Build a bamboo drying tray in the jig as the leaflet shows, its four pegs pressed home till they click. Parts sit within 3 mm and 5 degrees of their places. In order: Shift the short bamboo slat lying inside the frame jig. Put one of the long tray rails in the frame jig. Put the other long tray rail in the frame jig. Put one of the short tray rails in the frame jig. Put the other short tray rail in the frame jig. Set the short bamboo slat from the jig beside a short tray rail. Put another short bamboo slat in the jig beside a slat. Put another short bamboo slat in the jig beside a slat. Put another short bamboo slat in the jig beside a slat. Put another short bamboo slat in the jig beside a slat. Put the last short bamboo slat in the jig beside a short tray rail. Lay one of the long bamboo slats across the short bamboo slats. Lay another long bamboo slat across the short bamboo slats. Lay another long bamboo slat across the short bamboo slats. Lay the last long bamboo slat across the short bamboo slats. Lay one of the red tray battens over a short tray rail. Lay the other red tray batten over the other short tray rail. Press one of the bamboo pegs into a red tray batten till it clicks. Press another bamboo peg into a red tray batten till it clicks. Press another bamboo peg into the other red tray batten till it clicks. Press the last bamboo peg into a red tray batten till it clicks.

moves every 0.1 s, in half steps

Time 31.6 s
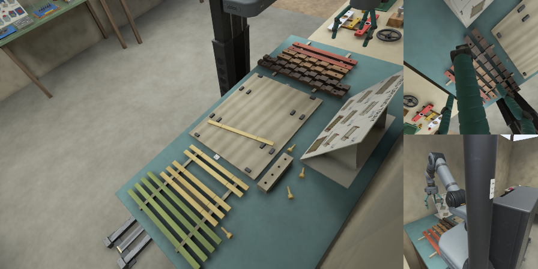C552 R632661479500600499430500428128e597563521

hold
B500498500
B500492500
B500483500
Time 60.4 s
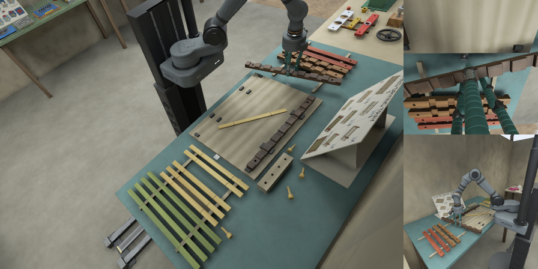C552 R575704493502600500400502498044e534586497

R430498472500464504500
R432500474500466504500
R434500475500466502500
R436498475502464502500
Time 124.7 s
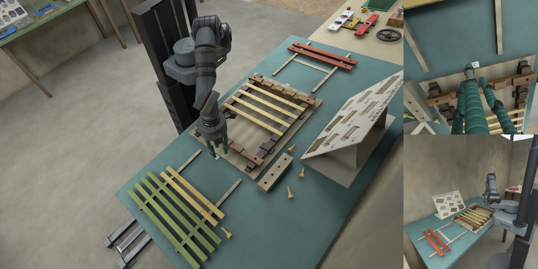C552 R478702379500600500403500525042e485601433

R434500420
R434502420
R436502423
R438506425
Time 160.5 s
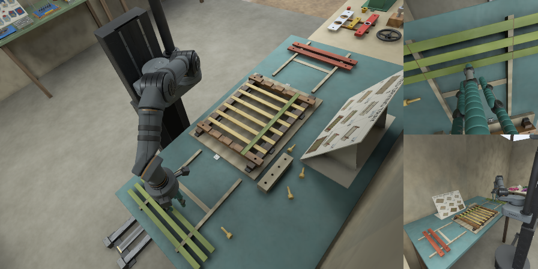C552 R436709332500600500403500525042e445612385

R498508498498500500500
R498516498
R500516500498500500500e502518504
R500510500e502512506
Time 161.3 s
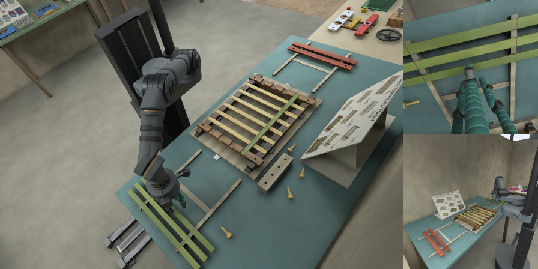C552 R436712332499600498403500525042e445614386

R509504511
R507504507
R504500504
R502496502
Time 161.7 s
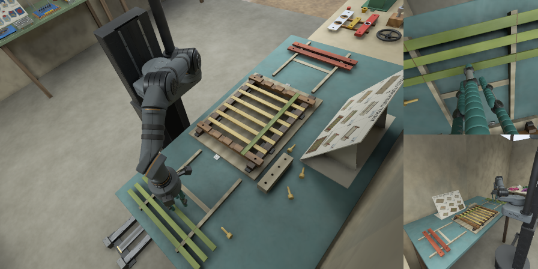C552 R437712333499600498403500525042e446614387

R495494494
R485492487
R483494485
R485496485
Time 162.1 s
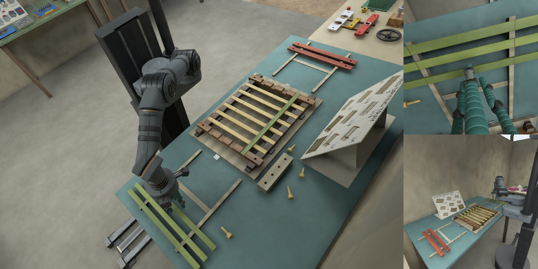C552 R435711331500600499403500525042e445614385

R493498491
hold
R500500500
hold
hold
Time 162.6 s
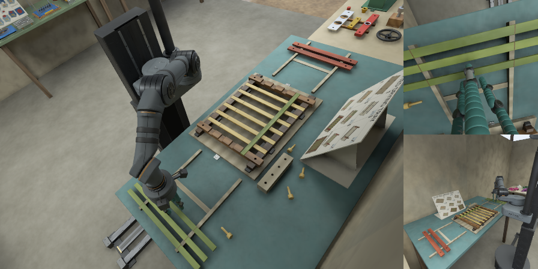C552 R434710330500600499403500525042e444614384

R500506502
R502512504502502500500
R502514502
R502514500
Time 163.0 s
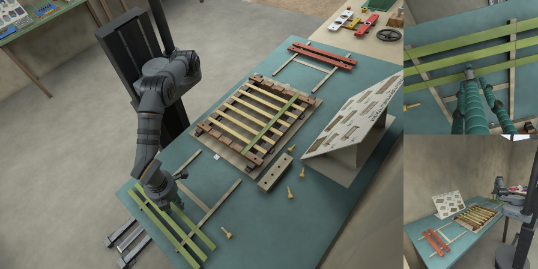C552 R434712330500600500403500526042e444615383

R500508500
hold
hold
R500500500500500500478
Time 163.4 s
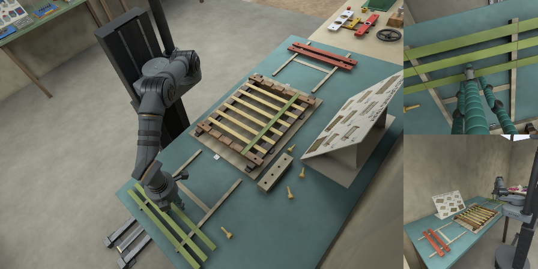C552 R434713330500600500403500526042e444616383

hold
hold
hold
hold
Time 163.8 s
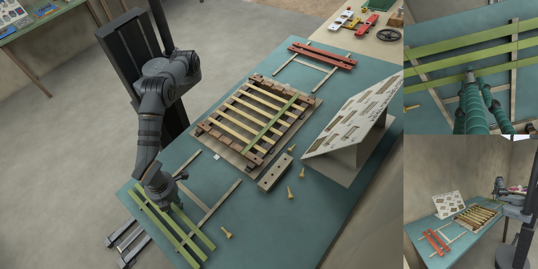C552 R434713330500600500403500526031e444616383

hold
hold
hold
R500494500
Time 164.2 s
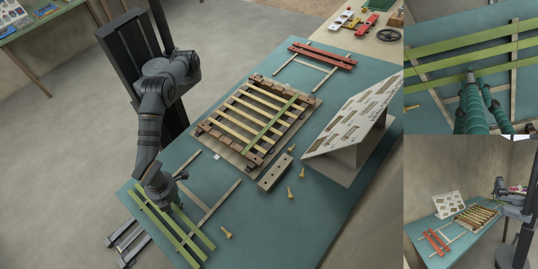C552 R434713330500600500403500526030e444616383

R500482500
R504468504500496500500
R509458511500492500500
R526456526500488500500
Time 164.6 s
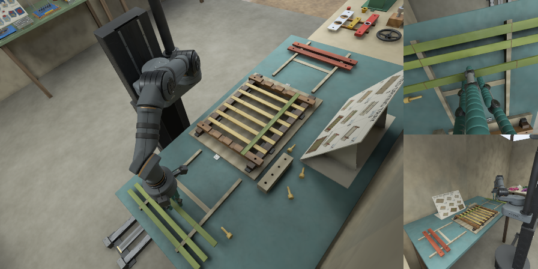C552 R435706332500600499402500522030e445611386

R548462550502480500500
R565472567502474500500
R572486576502470500500
R574496578502468500500e545474566
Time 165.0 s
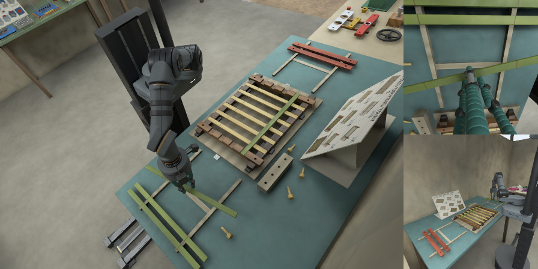C552 R450701347500600499400500501030e453602398

R574500578502466500500e543478564
R572500576502464500500
R568500572502462500500
R567500570502462500500
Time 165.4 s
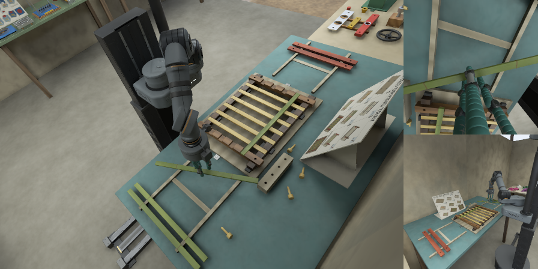C552 R466701363500600499404500473030e462597412

R565500569502464500500
R563500569502464500500
R563498565502462500500
R563498565502462500500e528492548
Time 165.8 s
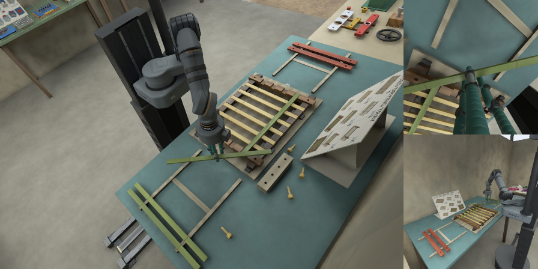C552 R480701378500600499416500446030e469592423

R563500567502464500500
R563500567500464500500
R565500567500462498500
R567500570502462498500
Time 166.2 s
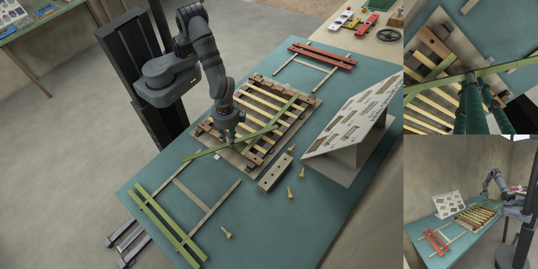C552 R494701393500600500435500424030e475590435

R570500574502464500500
R572500576500464500500
R572500576500466500500
R572500576502468500500e532504549
